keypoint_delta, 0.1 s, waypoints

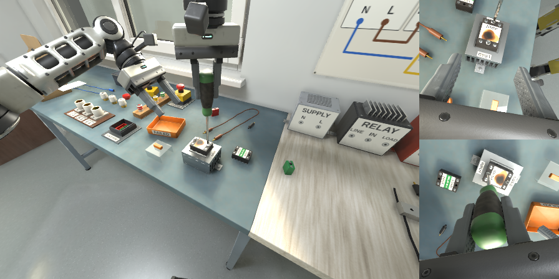R -7 147 320, 0 100 0, -99 0 -12, 29. L -117 214 380, 60 74 -29, -44 0 -90, 64. Base. Head 6 42. Camera 397, 0 67 74, 100 0 0

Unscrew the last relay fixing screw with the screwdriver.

R500500501482501473516501528 L500500499501501501501500501 B500500500 E502499
